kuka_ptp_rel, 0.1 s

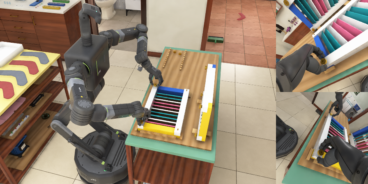R joints 103 60 -122 111 118 -40 -55, 386 -191 76, 0 -1 -100, 8 100 -1, 29, tips 15 25 124, 24 68 125, 6 69 125, -10 40 66, -22 39 60. L joints 77 60 -95 136 34 -75 84, 385 192 78, 0 -1 -100, -100 1 0, 28, tips 15 -25 124, 24 -69 126, 7 -68 125, -10 -40 66, -21 -39 60. Torso joints 291. Base. Camera 697 -1221 1171, -23 74 -63, 96 28 -3

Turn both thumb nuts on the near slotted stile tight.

R: PTP_REL {A1 -1.09, A2 -1.18, A3 1.07, A4 -1.69, A5 1.20, A6 -3.01, A7 -4.99}
R: GRIP(28.8)
L: PTP_REL {A1 -0.11, A2 -2.41, A3 0.15, A4 -0.81, A5 1.09, A6 -4.78, A7 5.18}
L: GRIP(27.7)
SET_torso({t1 1.7})
